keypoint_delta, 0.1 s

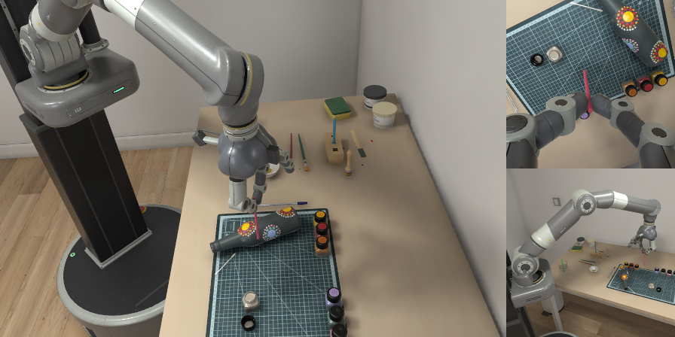R -56 620 636, 3 100 6, 46 -7 89, 1, tips 0 -14 176, 30 106 170, 0 10 178, -30 106 171. Camera 893, -6 65 76, 100 9 0

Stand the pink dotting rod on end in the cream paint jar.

R481522459503500504501501495t500504499i500500500m500493497r500500500
